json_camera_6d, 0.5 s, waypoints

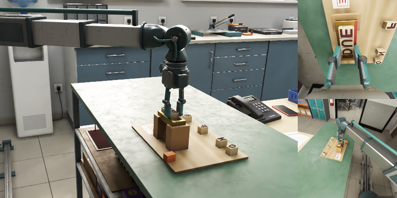R 77 38 1000, -3 95 31, 92 -9 38, 29. Base. Camera 469, 3 -95 -31
{"arm": {"position": [0.077, 0.038, 1.000], "rotation": [-0.394, -0.294, 0.871, 0.919, -0.095, 0.383], "gripper": 0.029}, "base": [0.000, 0.000, 0.000]}

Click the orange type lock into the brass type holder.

{"arm": {"position": [0.077, 0.040, 1.001], "rotation": [-0.393, -0.299, 0.870, 0.919, -0.101, 0.381], "gripper": 0.044}, "base": [0.000, 0.000, 0.000]}
